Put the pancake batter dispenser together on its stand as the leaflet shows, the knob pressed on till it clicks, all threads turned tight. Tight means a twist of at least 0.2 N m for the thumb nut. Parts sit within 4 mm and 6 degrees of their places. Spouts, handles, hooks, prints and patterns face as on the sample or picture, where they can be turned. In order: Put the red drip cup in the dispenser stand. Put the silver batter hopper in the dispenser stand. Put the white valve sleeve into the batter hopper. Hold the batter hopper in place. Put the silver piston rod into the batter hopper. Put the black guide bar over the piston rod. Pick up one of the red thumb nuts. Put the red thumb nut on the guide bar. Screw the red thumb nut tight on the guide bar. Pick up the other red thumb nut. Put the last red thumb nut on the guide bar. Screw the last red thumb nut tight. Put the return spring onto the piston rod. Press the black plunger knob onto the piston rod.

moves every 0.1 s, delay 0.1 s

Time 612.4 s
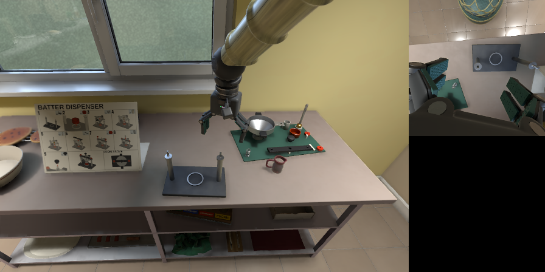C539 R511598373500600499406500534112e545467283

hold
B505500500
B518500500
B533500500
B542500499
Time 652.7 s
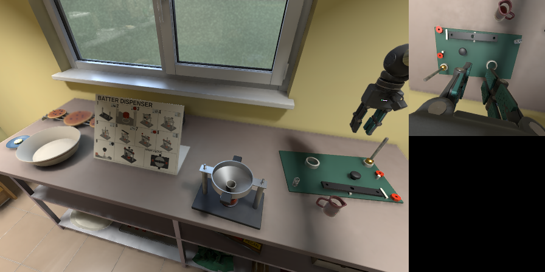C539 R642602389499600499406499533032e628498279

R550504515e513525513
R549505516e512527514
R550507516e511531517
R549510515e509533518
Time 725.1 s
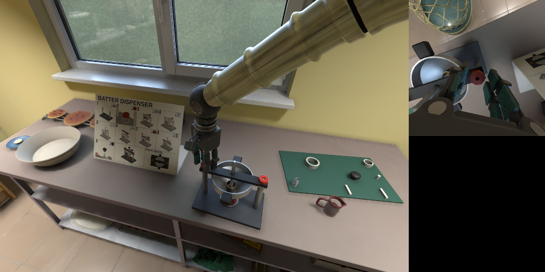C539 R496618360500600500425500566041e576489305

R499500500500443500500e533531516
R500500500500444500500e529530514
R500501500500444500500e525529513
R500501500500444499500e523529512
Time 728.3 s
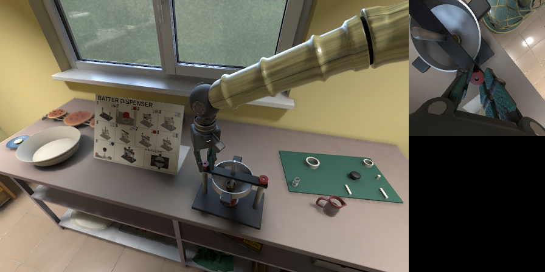C539 R496618360500600500400500496024e586498310

R500500500500557500500e469471486
R500500500500558500500
R501501500500558500500e463473484
R501501500500559500500
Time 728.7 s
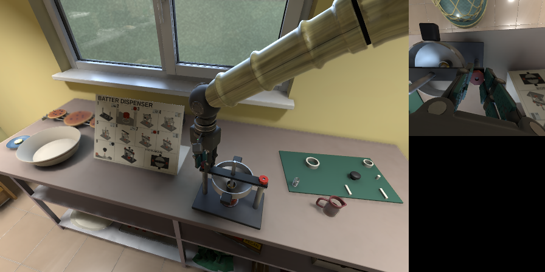C539 R496618360500600500433500574024e571486303

R501501500500559500500e458476482
R500501500500559499500
R500501500500558499500e453481482
R501500500500556499500
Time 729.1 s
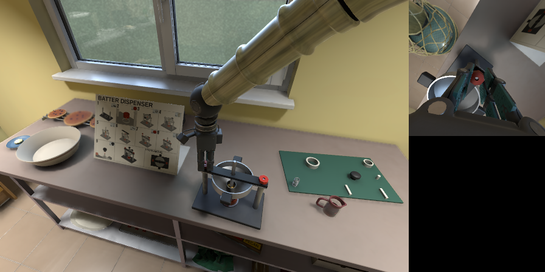C539 R496618361499600500517500599024e552476295

R501500500499550499500
R501500500499539499500e467493488
R501500500500520499500
hold
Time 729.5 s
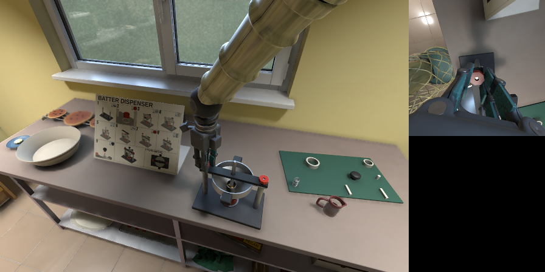C539 R496618360500600500574500567024e539472290

hold
R500500500500500500500
hold
hold
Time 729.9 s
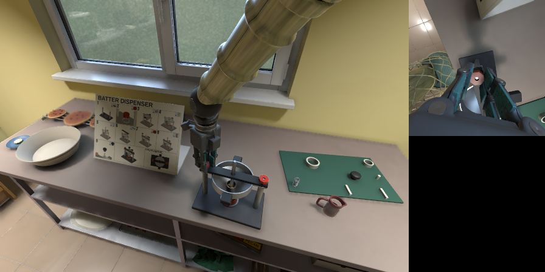C539 R496618360499600500576500565024e538472290

hold
R500500500500500500500
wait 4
R500500500500500500517
hold
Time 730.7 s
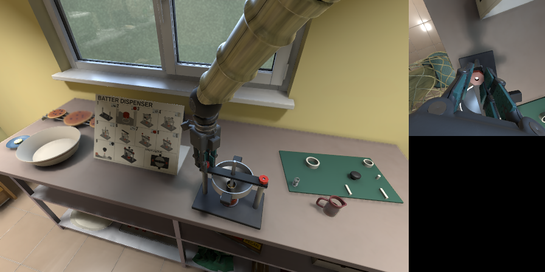C539 R496618360500600500576500565024e538472290

hold
hold
R500500500500490500500
R500500500500472500500
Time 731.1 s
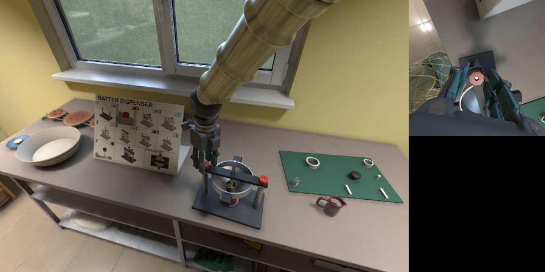C539 R496618361500600500572500569041e540472290

R501500500500457500500e535509514
R501500500500448499500e544514518
R500500499500444499500
R499500500500442500500e545521519
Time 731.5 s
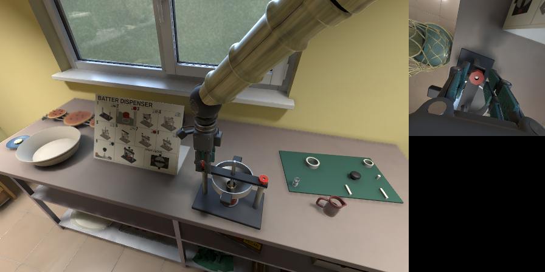C539 R496618360500600500505500600041e556478297

R499500500500441500500
R500501500500442500500e542526519
R500500499500442500500
R500500500500442500500e537530517
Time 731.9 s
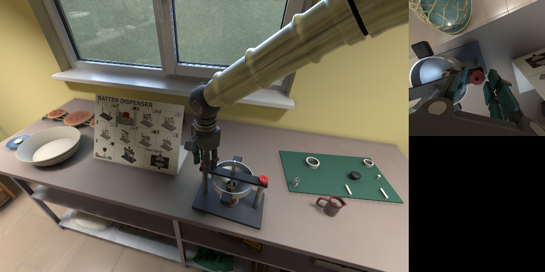C539 R496618360500600500425500566041e575489305

R499500500500442499500e534531517
R500500500500443500500
R500500500500445500500e526529513
R500501499500444500500
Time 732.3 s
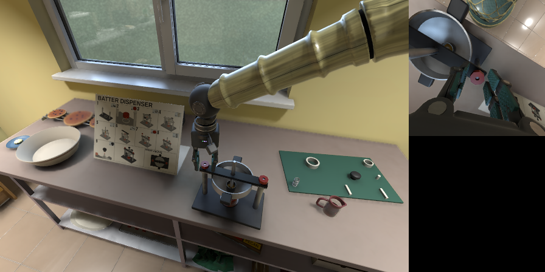C539 R496618360500600500401500485041e589502311

R500501500500445500500e520528511
R499500500500446499500e519527510
R499500500500446499500
R500500500500447500500e515524508
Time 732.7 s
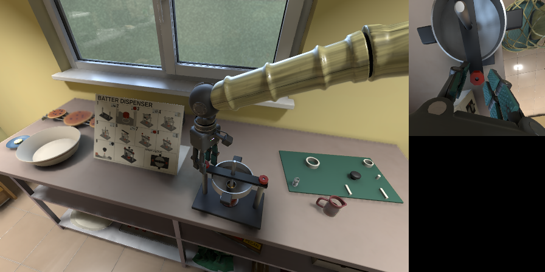C539 R496618360501600500446500416041e597513315

R499500500500447500500e515525508
R500501500500447500500
R500500500500447500500e511522506
R499500499500449500500
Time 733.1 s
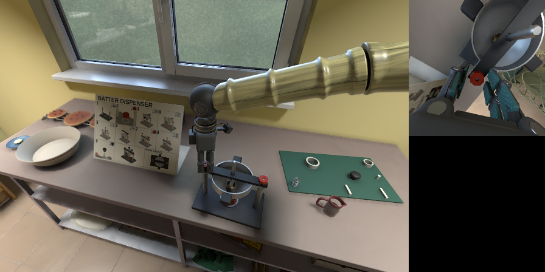C539 R496618360500600500524500403041e603524318

R500500500500454500460e508519505
R500500500500468500500
R499500500500486500500
hold
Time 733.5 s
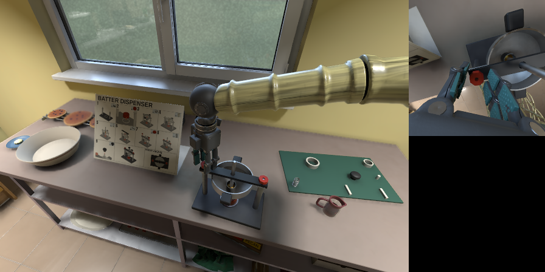C539 R496618360500600500566500425041e605529320

hold
hold
hold
hold
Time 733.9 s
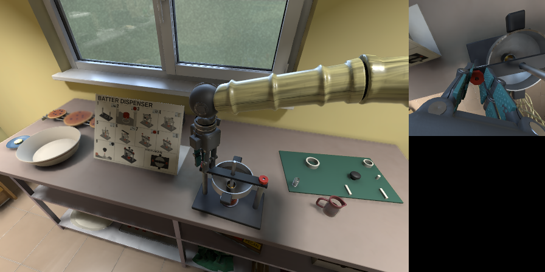C539 R496618360500600500566500425024e605529320

hold
R500500500500511500500
R500500500500529500500e496490497
R500501500500543500500e495486496
R500501500500549500500e492482495
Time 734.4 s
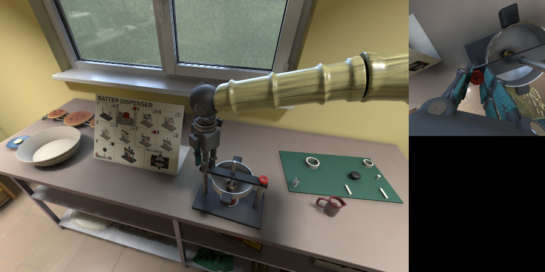C539 R496618360500600500541500409024e603525319

R500501500500550500500e491480494
R500501500500552500500e488479494
R500501500500554500500e488477493
R500501500500553500500
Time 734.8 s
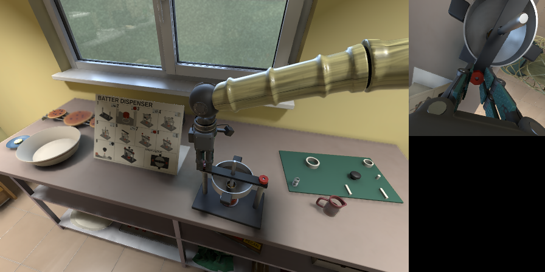C539 R496618360500600500465500406024e598515316

R500501500500553500500e485476492
R500501500500554500500
R500501500500555500500e481474490
R500501500500556500500
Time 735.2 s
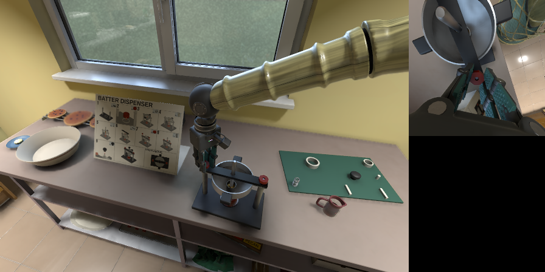C539 R496618360500600500408500462024e590504312

R500501500500556500500e476473488
R500501500500556500500
R500501500500558500500e470471486
R500501500500559500500
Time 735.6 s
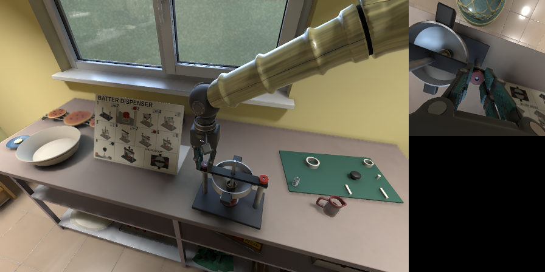C539 R496618360500600500411500546024e578492307

R500501500500559500500e463472483
R500501500500558500500
R500501500500559500500e457476482
R500501500500559499500
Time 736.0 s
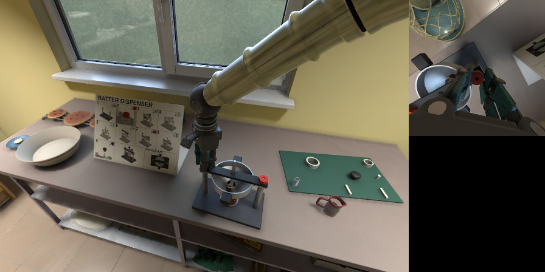C539 R496618360499600499481500598024e561480299

R500501500500558499500e454481482
R500501500500554499500
R501501500500548499500
R501501500500531500500
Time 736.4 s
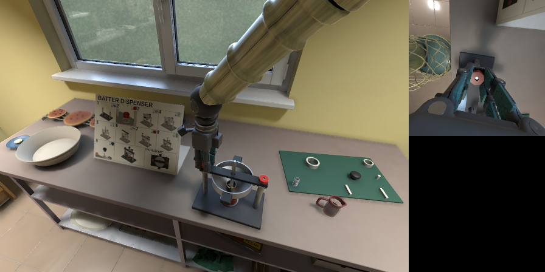C539 R496618360499600500561500579024e542473291

R500500500500512500500
hold
hold
R500500500500500500500
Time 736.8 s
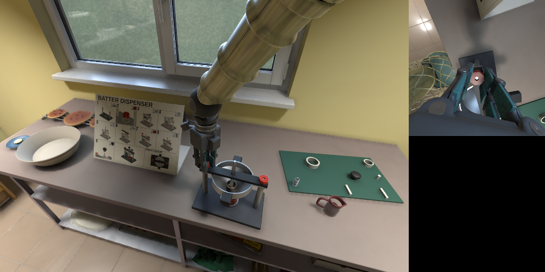C539 R496618360500600500575500566024e539472290

hold
hold
hold
R500500500500500500517
hold
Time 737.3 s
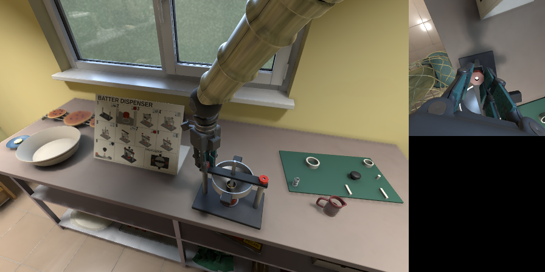C539 R496618360500600500576500566025e539472290

hold
hold
R500500500500498500500
R500500500500490500500
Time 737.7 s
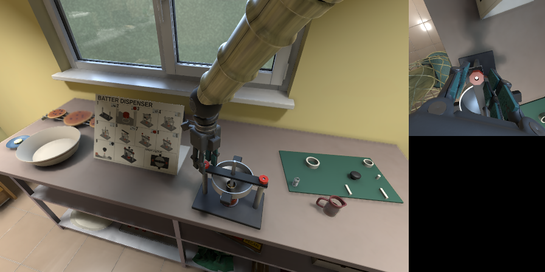C539 R496618360500600500575500566041e539472290

R500500500499479500500
R500500500500463499500e530509513
R501500500500449499500
R501501499500443500500e546517519
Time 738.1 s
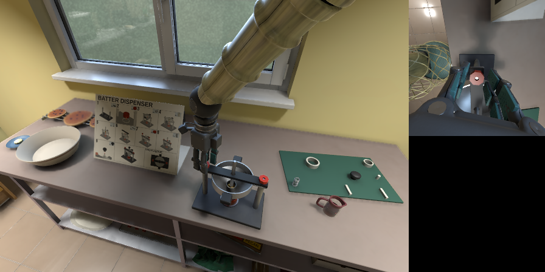C539 R496618360500600500540500591041e551476295

R500500500500442500500
R499500500500441500500e545524519
R499500500500441500500
R500500500500442500500e540528517
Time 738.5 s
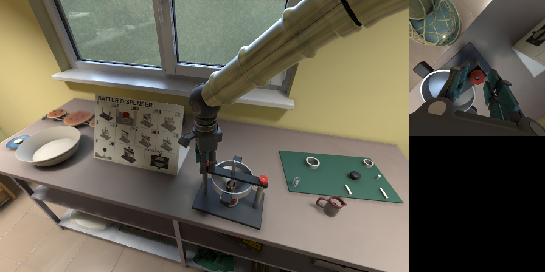C539 R496618360500600500454500589041e571486303

R500500500500442500500
R500501500500443500500e533530516
R500500500500444500500e530530515
R500500500500445500500e526529513
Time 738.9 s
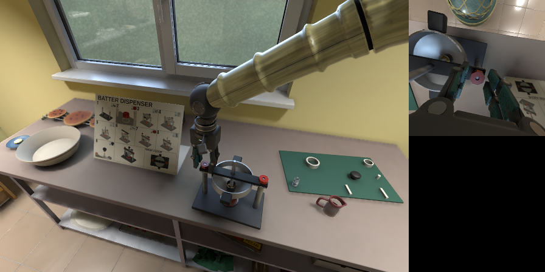C539 R496618360500600500402500521041e586498310

R500500499500444500500e523529512
R499501499500446499500e519528512
R499500500500446500500
R499500500500446500500e517525509
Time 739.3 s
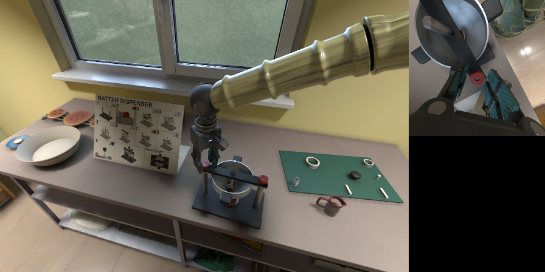C539 R496618360500600500420500441041e595510314

R500500500500447500500
R500501500500453500500e512522507
R500500500500466500500
R500500500500479500460
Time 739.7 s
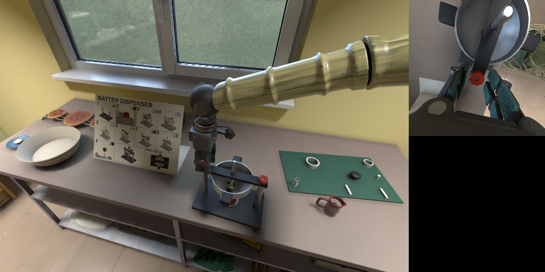C539 R496618360500600499481499402041e601520317

hold
R499500499500498500500
hold
hold
